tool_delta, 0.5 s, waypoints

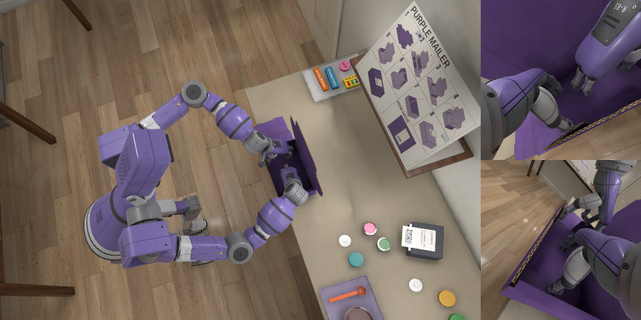R -37 1582 471, 10 99 4, -27 -1 96, 81, tips 14 -1 124, 23 96 125, 6 96 125, -10 41 65. L -80 1554 573, -13 99 -4, -94 -14 -30, 69, tips 16 -5 124, 23 -89 125, 6 -89 125, -10 -40 66. Base. Camera 1599, -15 93 34, 99 15 0

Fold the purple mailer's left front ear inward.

R502498509500501500501t501499500i501501500m500500500r500500500 L482488474540500500503t500503500i500500500m500500500r500500501
